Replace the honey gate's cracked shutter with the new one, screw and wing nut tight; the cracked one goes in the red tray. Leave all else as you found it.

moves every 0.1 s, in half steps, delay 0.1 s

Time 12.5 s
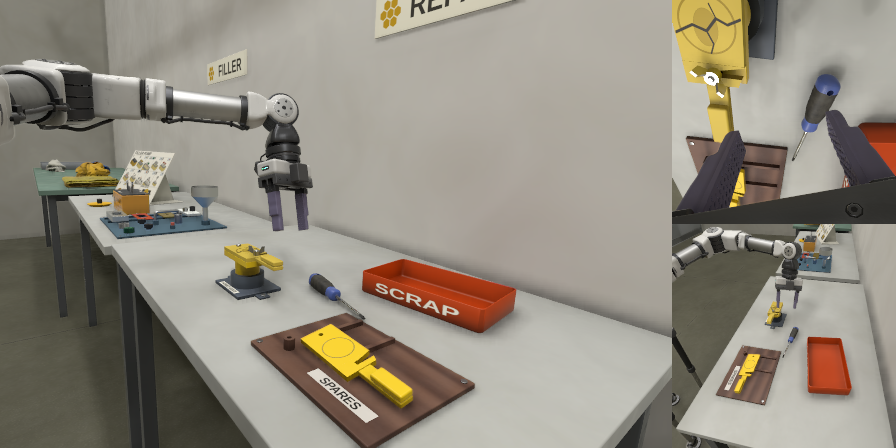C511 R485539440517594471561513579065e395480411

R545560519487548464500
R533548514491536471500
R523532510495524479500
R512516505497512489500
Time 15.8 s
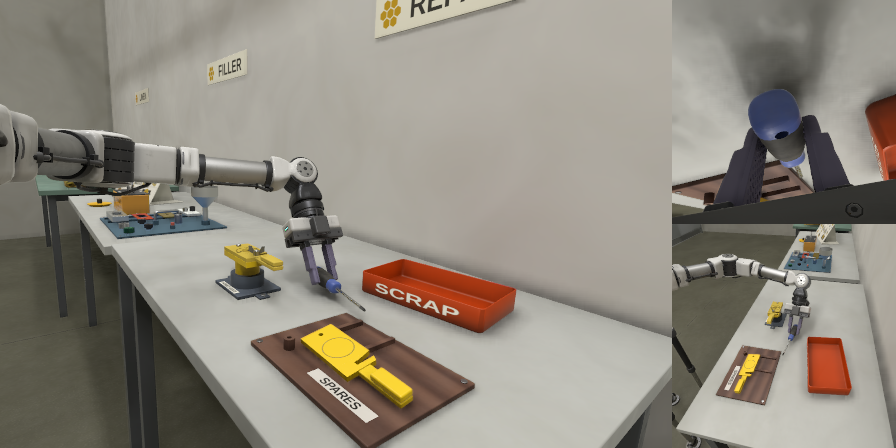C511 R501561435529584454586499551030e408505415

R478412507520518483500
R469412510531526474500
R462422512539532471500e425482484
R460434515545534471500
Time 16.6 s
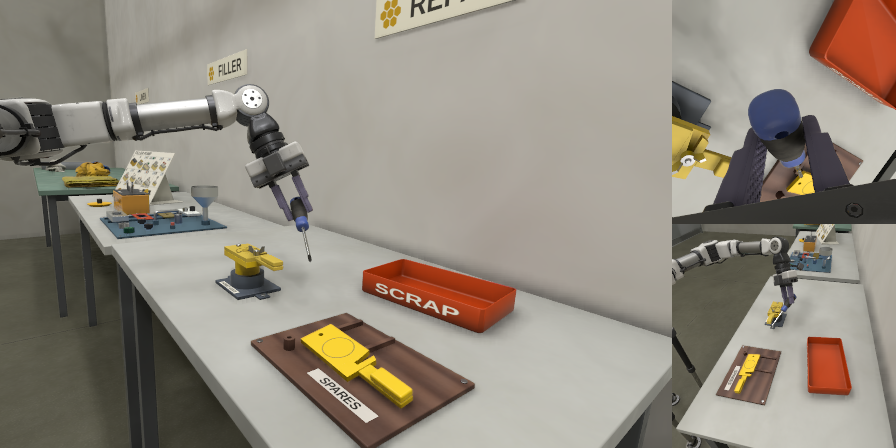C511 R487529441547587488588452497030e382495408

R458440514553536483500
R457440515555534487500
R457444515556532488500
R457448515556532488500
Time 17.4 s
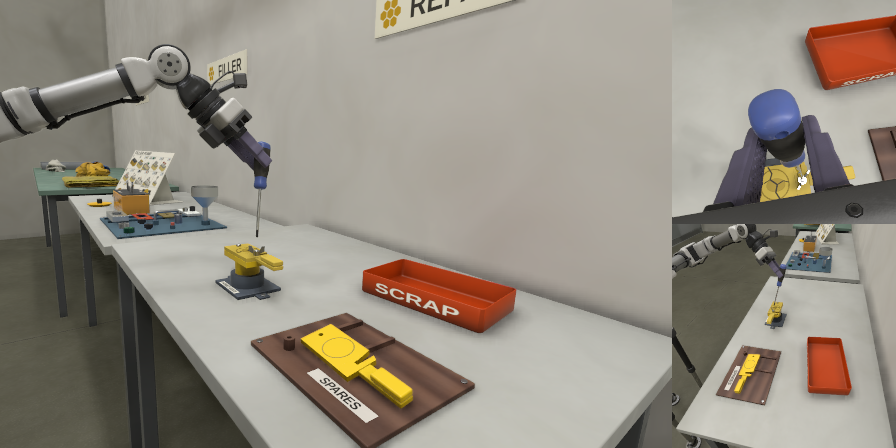C511 R467507447566569529559476423030e356500391

R458510511540516501500
R472510507527512500500
R486506504513506501500
hold
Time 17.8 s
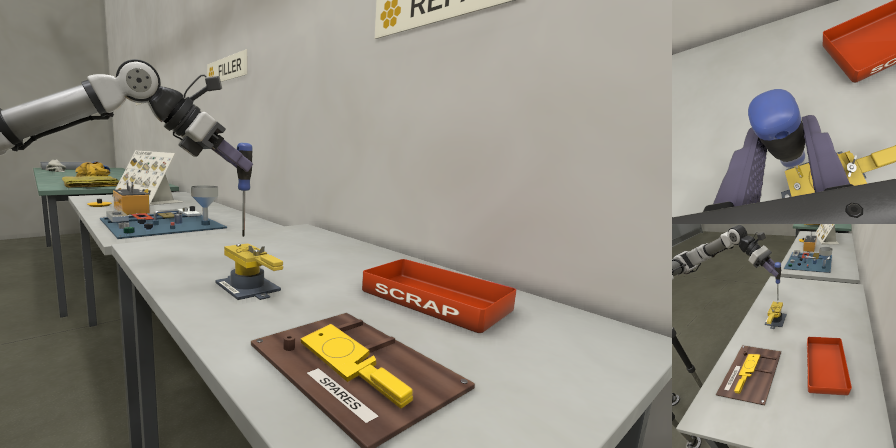C511 R459508449570560538550497413030e349510382

R500500500500500500500
hold
hold
R497506500
R492514500500502500500
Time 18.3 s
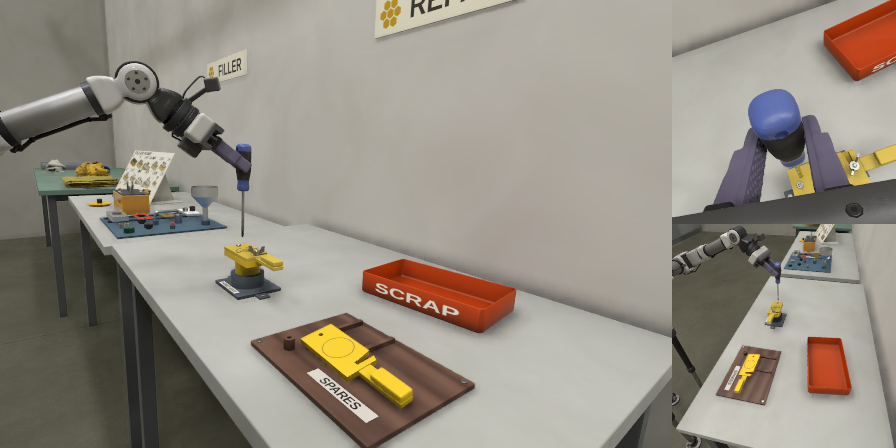C511 R459509449570560539549498413030e349511381

R490516502
R492516500500502500500
R494514500
R497512500
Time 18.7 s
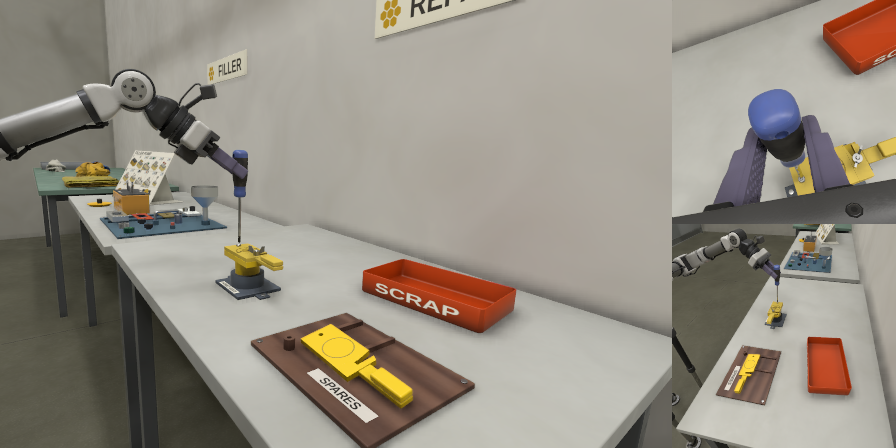C511 R457512449571560538548498412030e348514380

R500512500
R500512500
R500516500
R501522501
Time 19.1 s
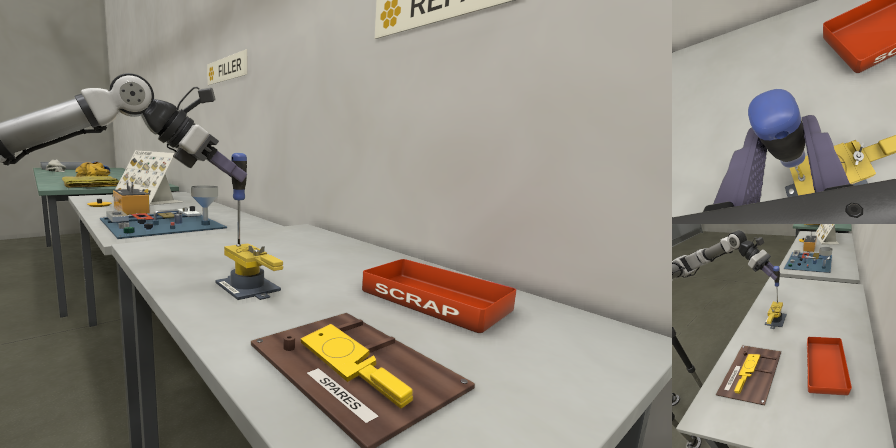C511 R457513449571559538548499412030e348515379

hold
hold
hold
R504516504496486504500
R503512505496470504500
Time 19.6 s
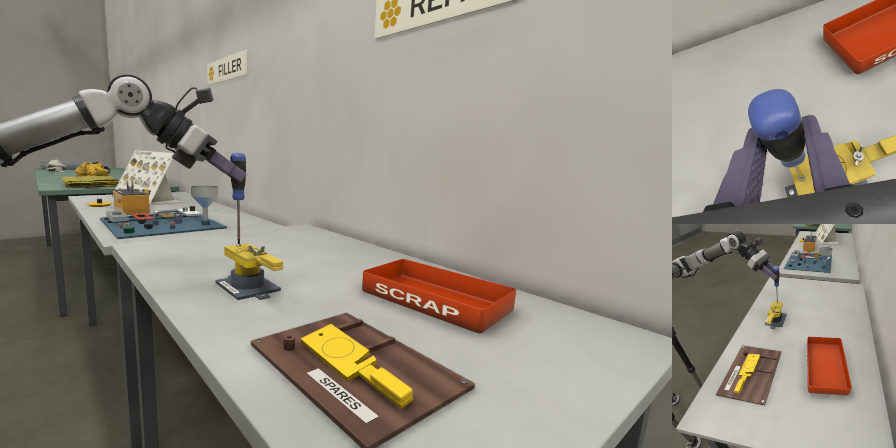C511 R456513449572558538548499412030e347516378

R502510504497464503500
R500510503499464501500
R500510503499466501500
R502510504497466503500
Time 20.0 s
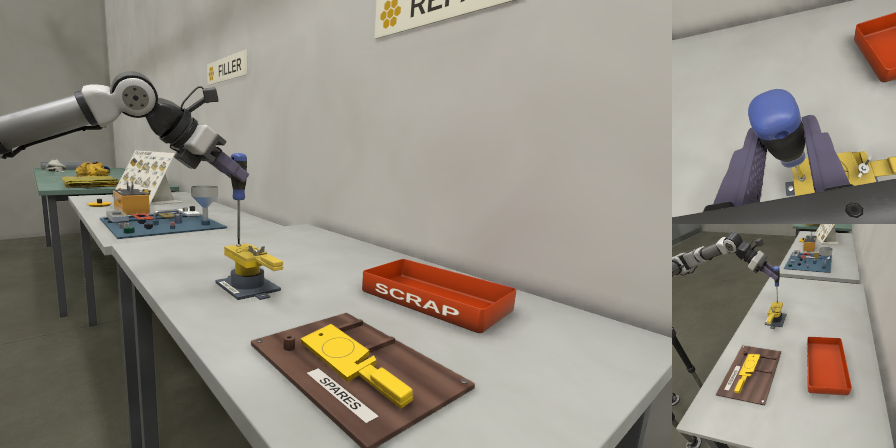C511 R457513449562559552565499424030e347512378

R499510504499464501500
R499508504499464501500
R499508504499464501500
R500508503499464501500
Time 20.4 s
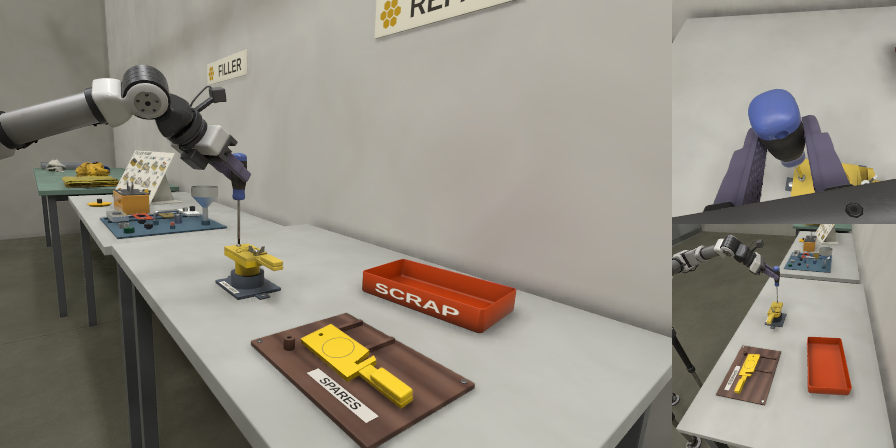C511 R456513450545559567584499446030e349508383

R499508501500464500500
R499508501500464500500
R497508503497464500500
R499508504497466500500
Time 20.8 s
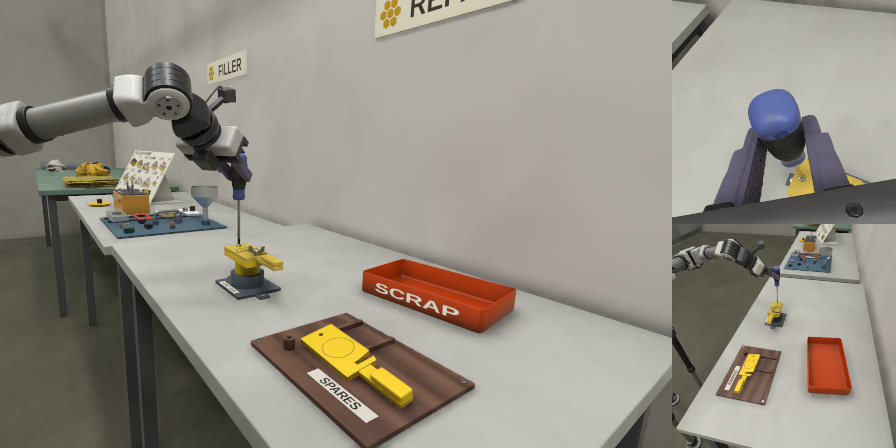C511 R456513450525559577595499470030e356504390

R499506501499466499500
R499506501500466500500e537468533
R499506501500478500500
hold
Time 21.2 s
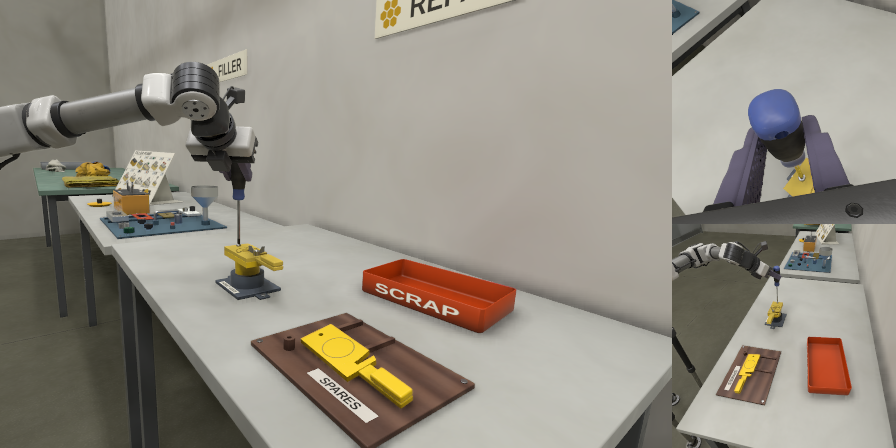C511 R455514450508559580600499491030e364499398

hold
R501506501497514500500
R503506503499526501500
R501502501500520500500
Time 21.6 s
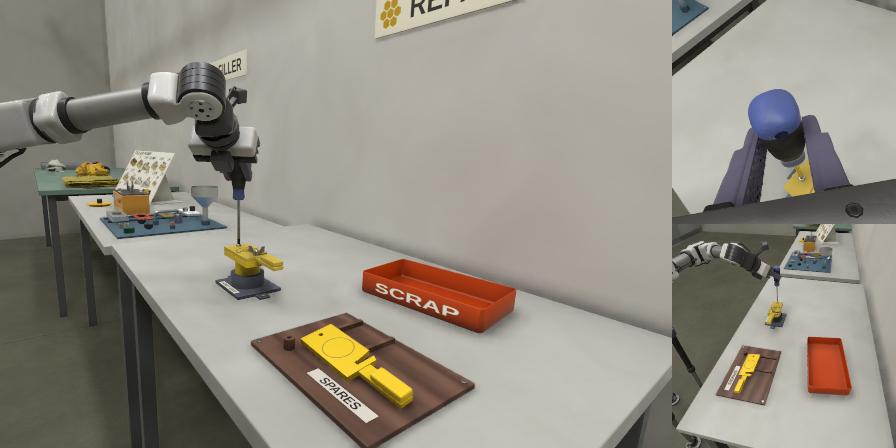C511 R455514450506559580600499494030e364498398

R501498501
R501496501
R500492500
hold
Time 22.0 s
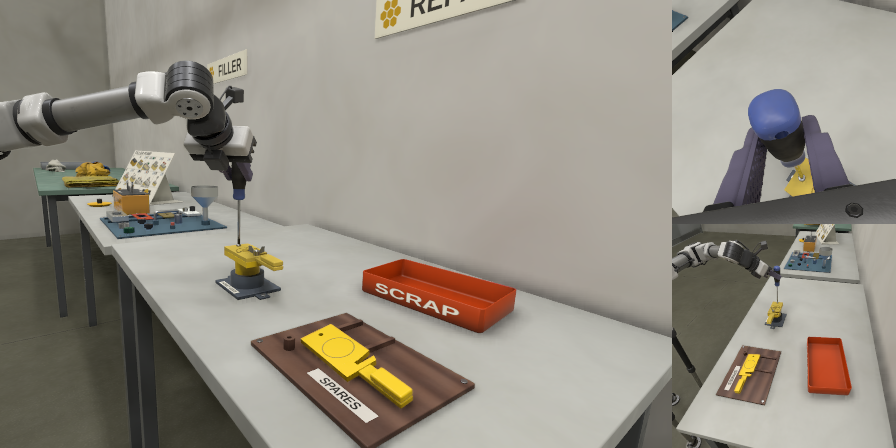C511 R456513450513560579599499485030e361499395

hold
hold
R501492501
R504482504
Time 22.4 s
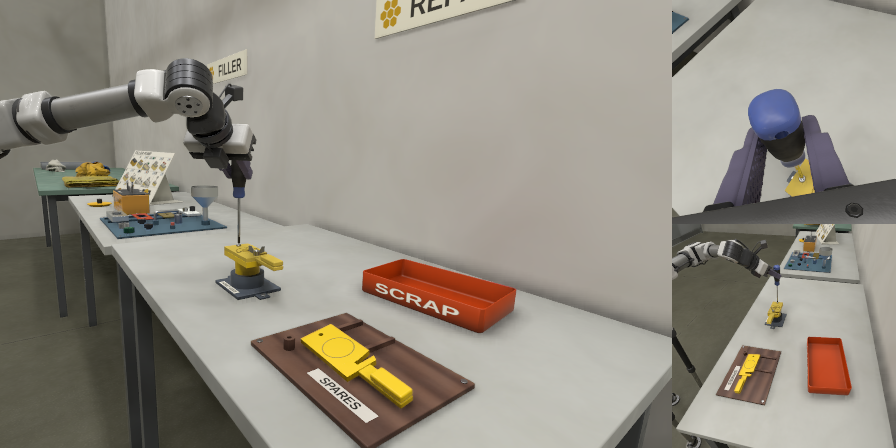C511 R456513450513559579599499485030e361499395

R507480507
R510486509
R506492508
hold
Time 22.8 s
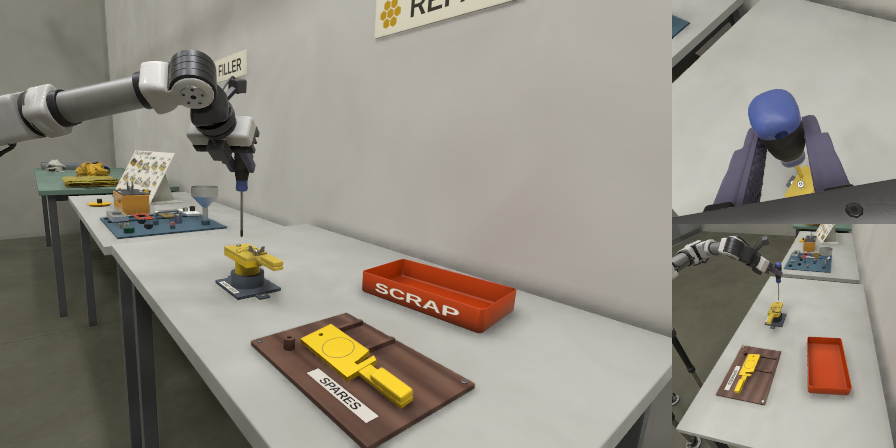C511 R457509451513559579599499485030e363497397

hold
hold
hold
R507494498494500497500
R515488495487498494500
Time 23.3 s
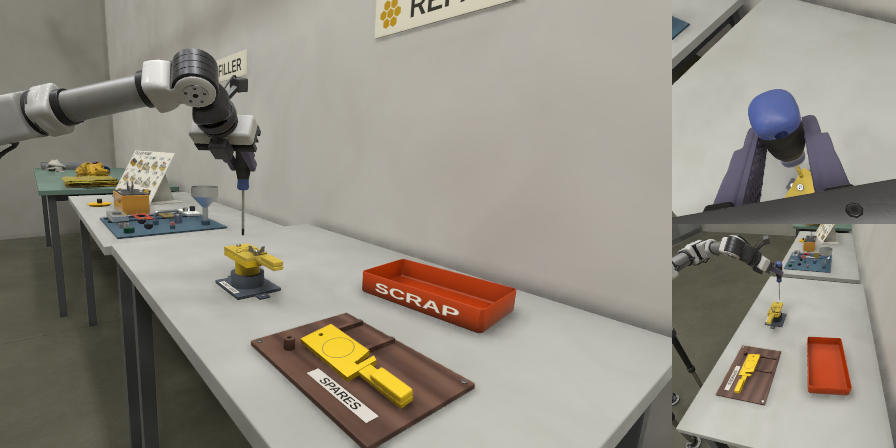C511 R457509452513559579599499485030e363497397

R524482492478496491500
R531478490471494487500
R535480488467492486500
R538488488465492488500
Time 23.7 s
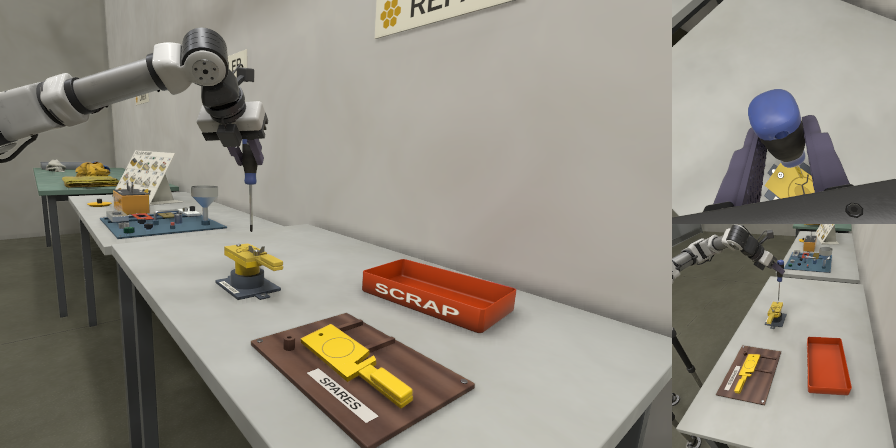C511 R461506451515568572599492488030e369495401

R539498487465492488500e539482522
R537508485465492488500e529464513
R535518485465490488500e529480513
R535524488465490491500e533506517
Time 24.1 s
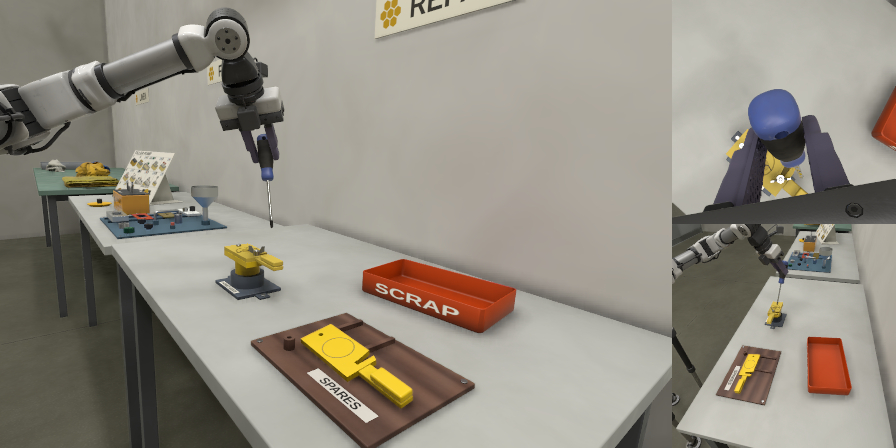C511 R469504448518583552598481497030e377490406

R535534488465490491500
R536540487465490491500
R535544485464490492500
R533548487463488494500
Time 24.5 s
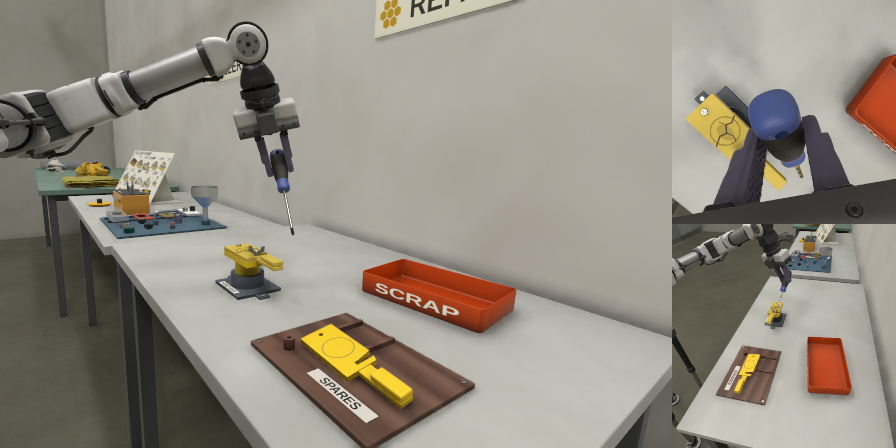C511 R478511445522594527596474513030e385493409

R533548487464488495500
R535546485464488495500e525500509
R535544485464488495500
R533542487466488496500
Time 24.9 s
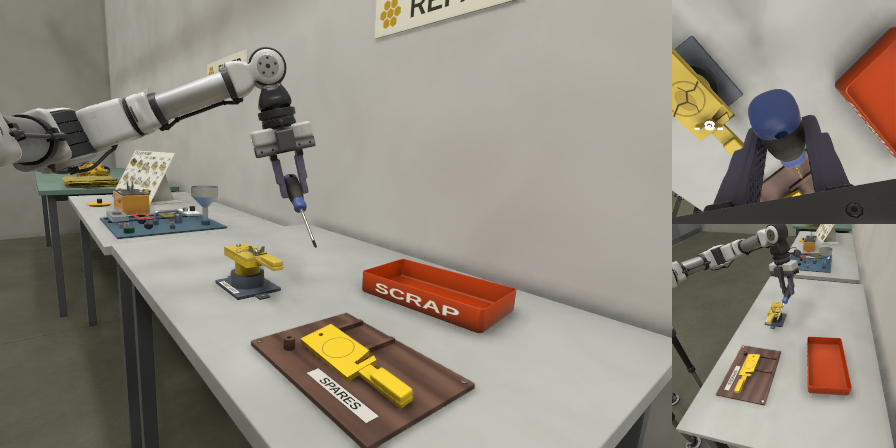C511 R486522442524597502593476528030e392498412

R533544487464490498500
R533546487463490499500
R535548485463488499500
R535552485465488501500
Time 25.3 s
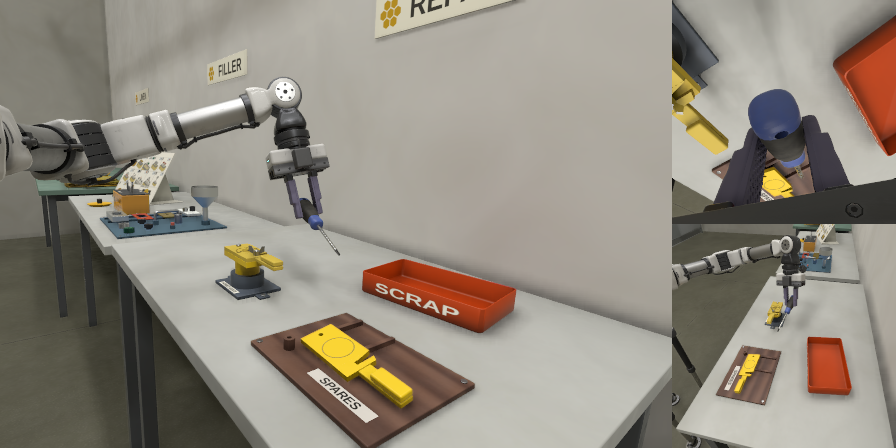C511 R493532439526594478590485542030e400503414

R532568488466490502500
R528584490469492502500
R518594492482494500500
R508592497493498499500
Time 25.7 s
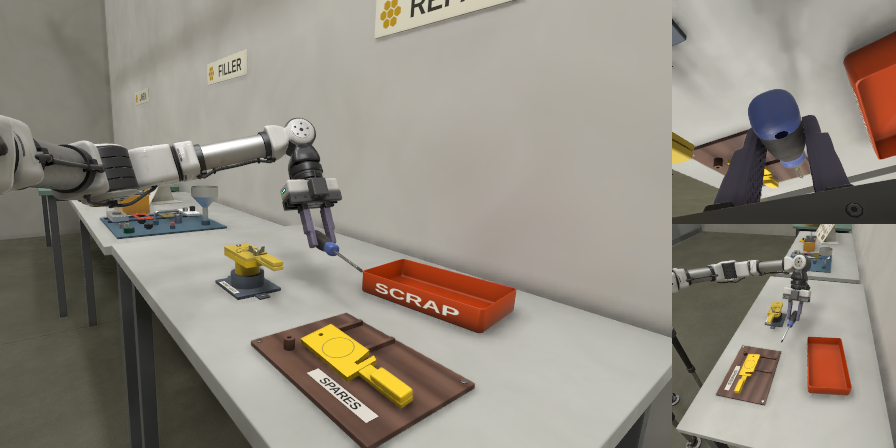C511 R500547436528585456586498551030e409513414

R500574500
R499552501
R499536501
R500526500
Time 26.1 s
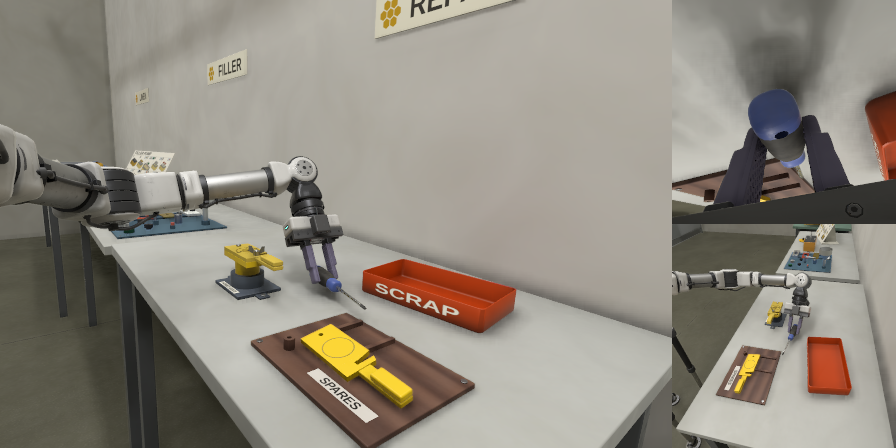C511 R501563435529584453586499552030e410521412

R500514500
hold
hold
R500502500499500501525
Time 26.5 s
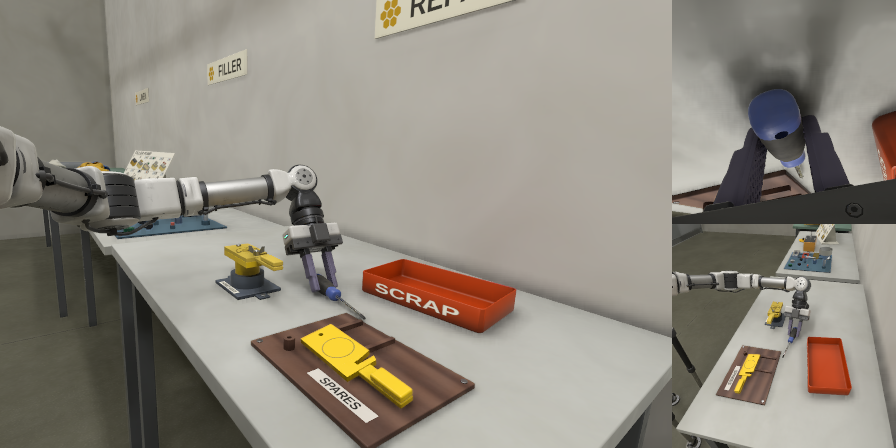C511 R501566435529584454586499552030e410523411

hold
hold
hold
hold
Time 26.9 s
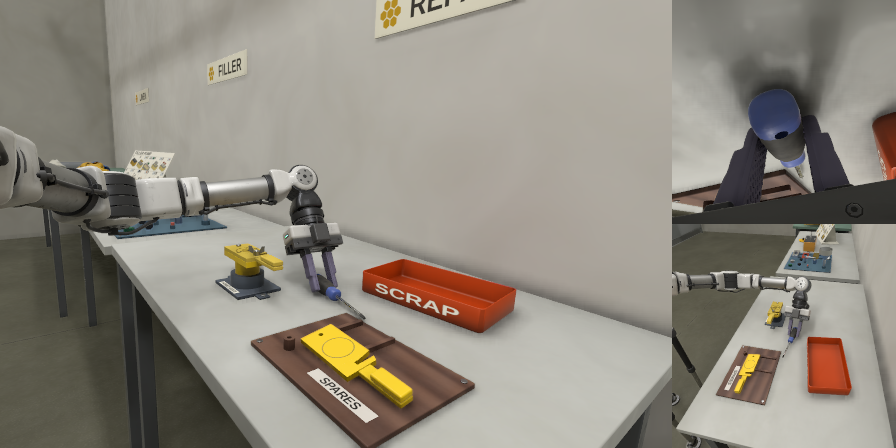C511 R501566435528584453586500552034e410522411

hold
hold
hold
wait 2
R500482500
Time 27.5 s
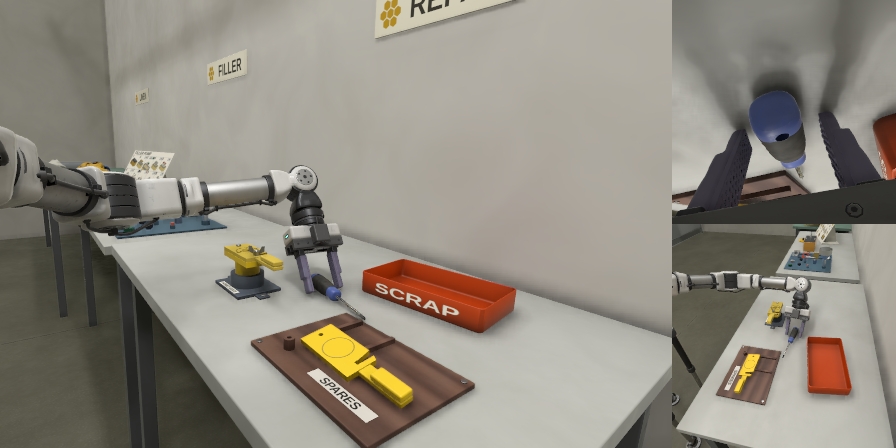C511 R501567435528584453586500552055e410523411

R500464500501502499465
R497454500508516491500e497488503
R494452500515534484500
R492454503526558475500
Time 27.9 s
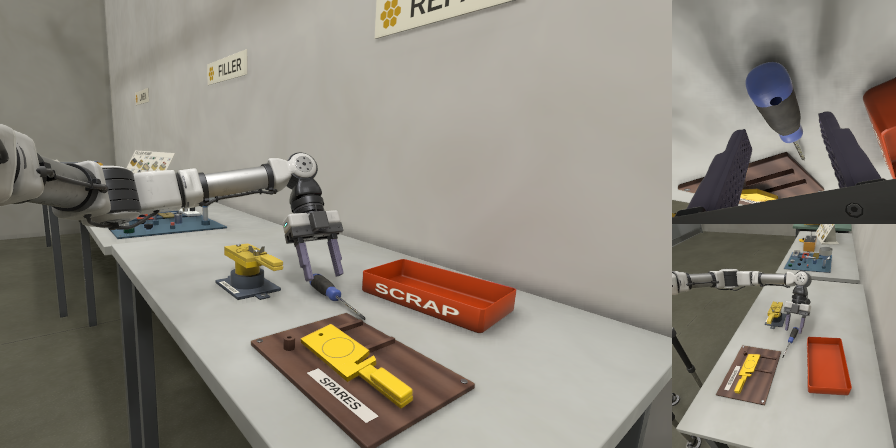C511 R501559435528584454590494544055e410520412

R490454505534578468500
R488456505535588467500
R486458504532590467500
R485460505532590467500e489464506
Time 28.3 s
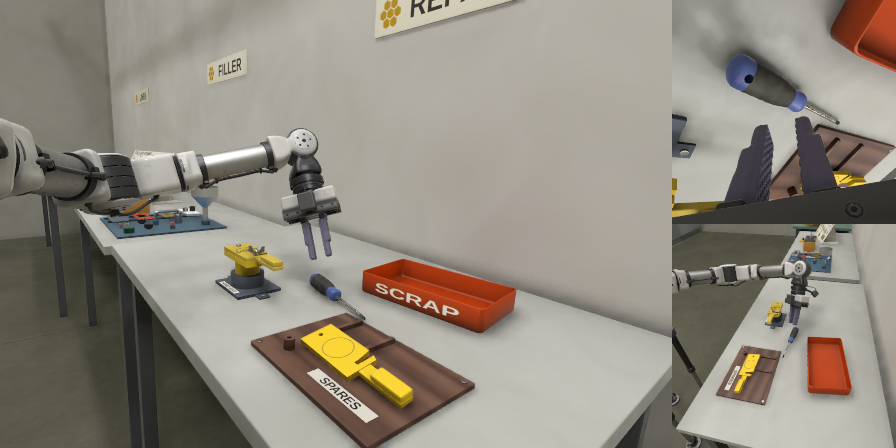C511 R498549436523589460593468483020e409515413

R479466508532592470500e485462505
R474472509530594473500e480466501
R469478507528594474500e473462500
R465484509528594477500e472468499
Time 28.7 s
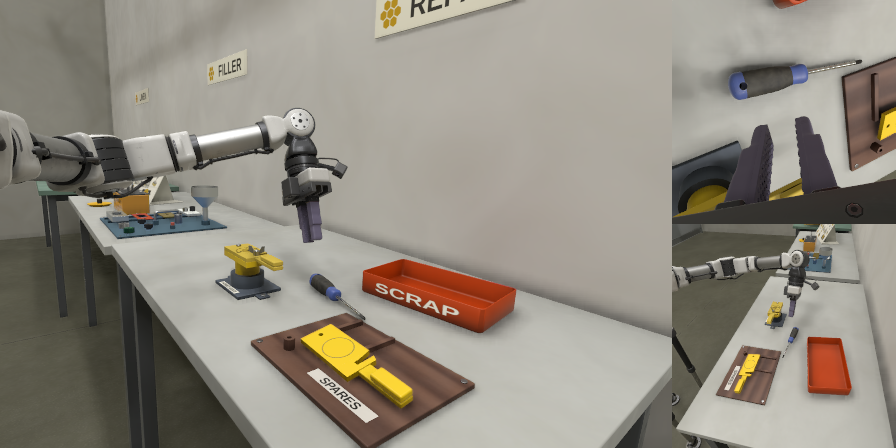C511 R493542438519593467550462422020e406508414

R461486511527596479500e469472496
R458492511526598480500e469472496
R457496512524598482500e466482493
R454496512523598483500e466476493
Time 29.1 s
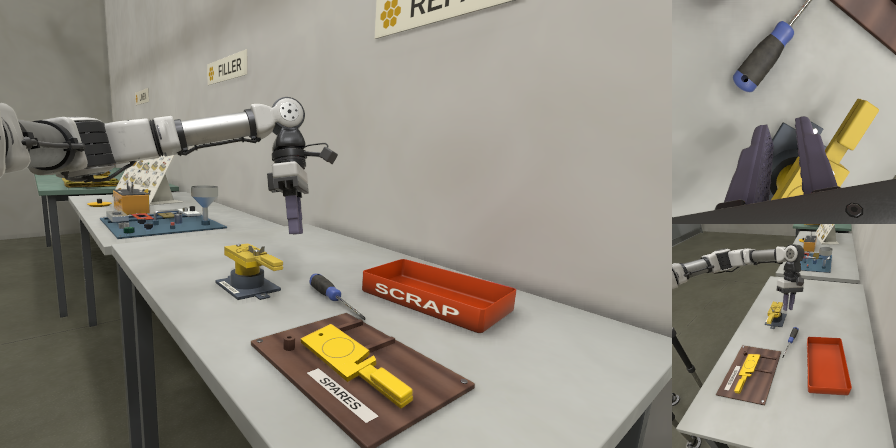C511 R486540440514596475488476404020e399501413

R451498513520598486500e463474491
R451500513521598489500e466486493
R451502513519600490500
R451504513517602493500
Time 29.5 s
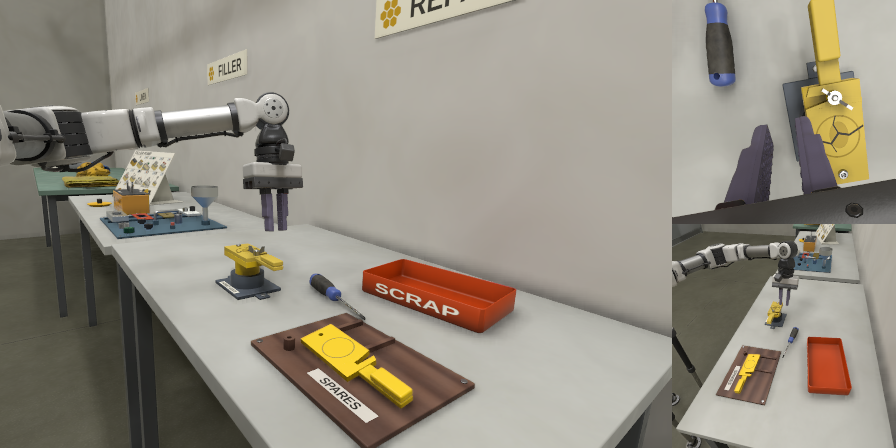C511 R474539443508598484418498443020e391497411

R453502514515600495500
R454504512514600496500
R452506511515600498500
R454510512513598501500
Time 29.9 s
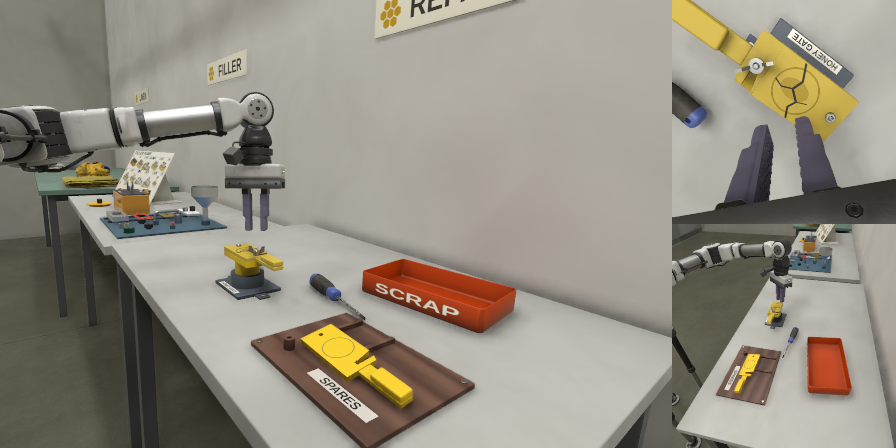C511 R464540446503600492401505515020e384497409

R461514511510590504500
R471514509507570504500
R479510505504548501500
R490504502503524500500
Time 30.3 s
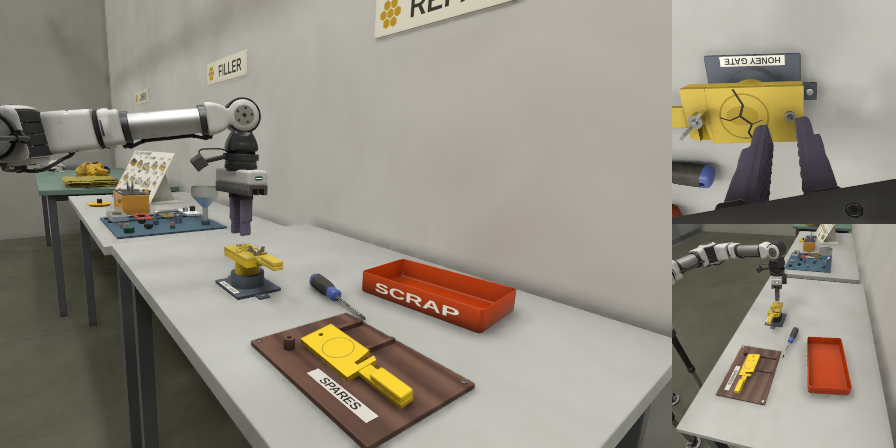C511 R456543448500600499424501565020e378498406

R497502500501508501500
hold
hold
hold
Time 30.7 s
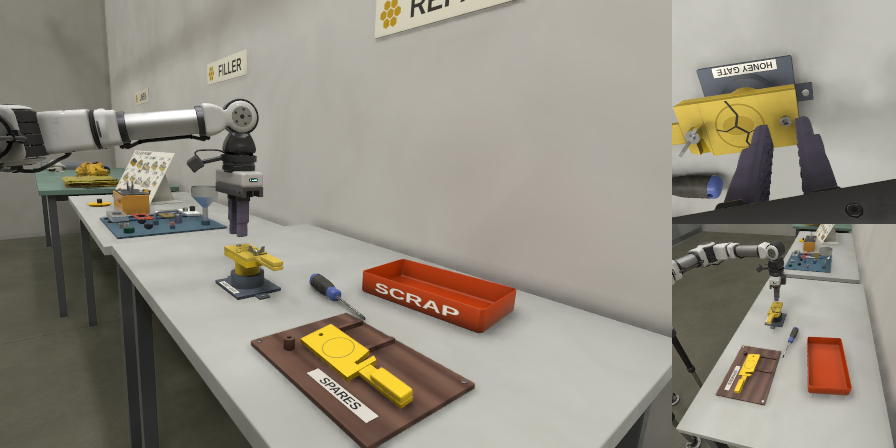C511 R455543448499600500432499573020e377498406

R500506500499504499500
R500512503499508499500
R500520503500512500500e497488500
R501522501500514500500
R501518501500512500500
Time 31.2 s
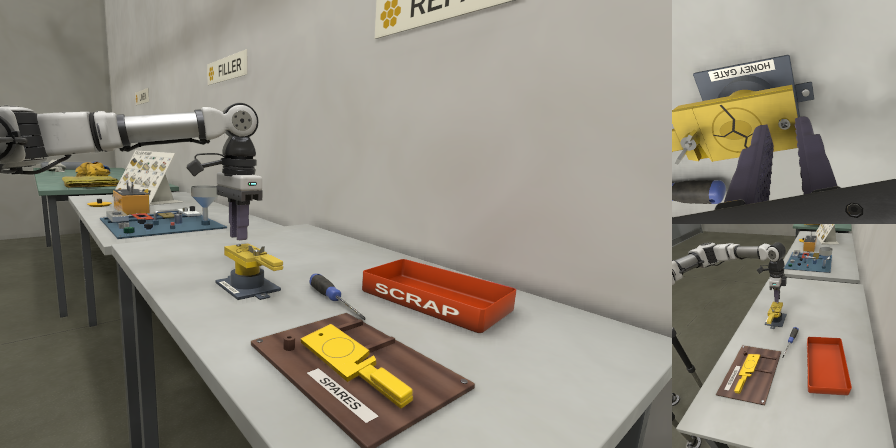C511 R455545449500600499435500576020e377497406

R500514503499508499500
R499512501
R499510499500500500500
hold
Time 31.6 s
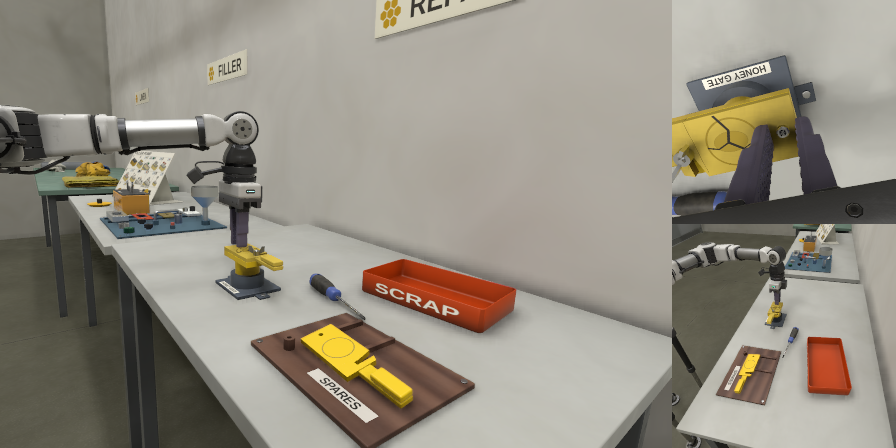C511 R455549449500600499441501581020e376498405

R500506500
hold
hold
R500502500499500501497
R500500500499500501480
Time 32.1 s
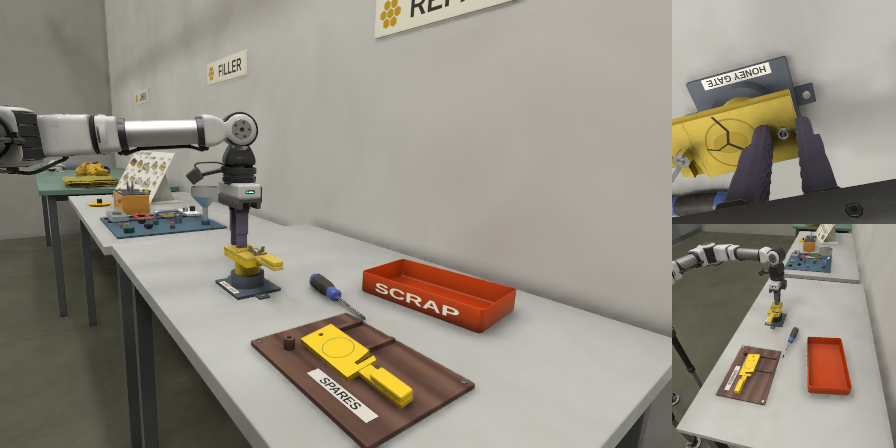C511 R455549449500600499441501581020e376498405

R500498500
hold
hold
R500498500503492500500
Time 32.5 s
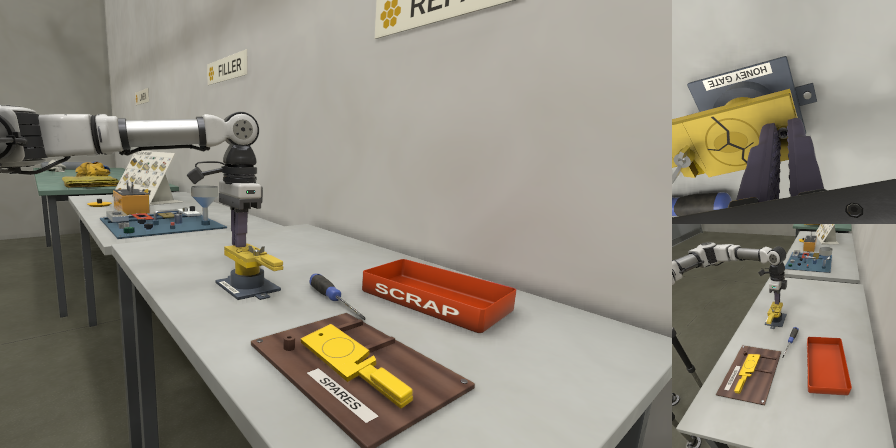C511 R455549449499600498441501581008e377498406

R500500500503454500500
R500500500501412501500
R500500500500394500500
R500500500501390501500
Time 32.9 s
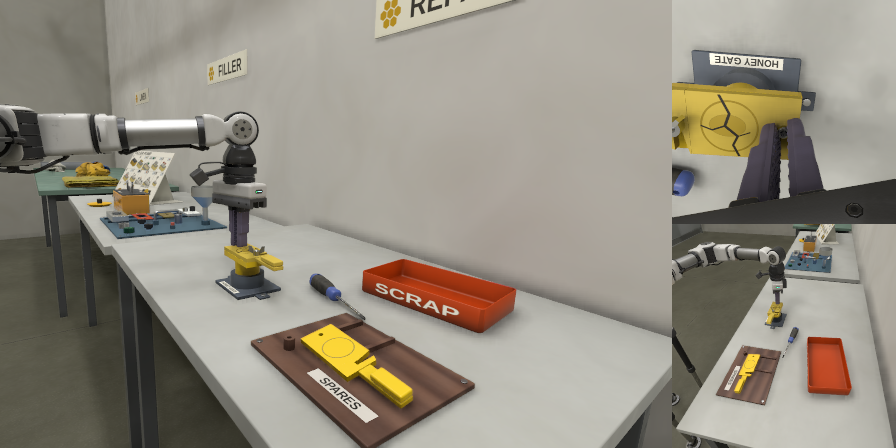C511 R455549449500600499412500548008e376498405

R500500500501390501500
R500500500501390501500e500504500
R500500500501390501500
R500500500503390500500
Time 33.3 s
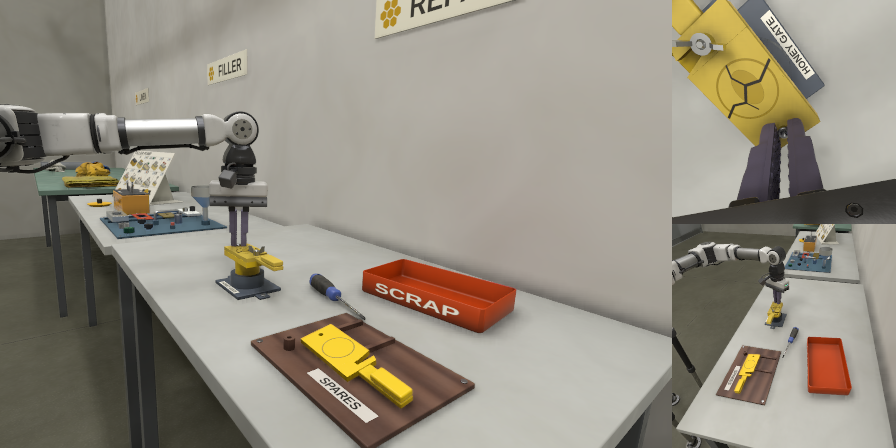C511 R455549449499600499406499467008e376497405

R500500500503390500500
R500500500501390501500
R501500501501388501500
R501500501503388500500
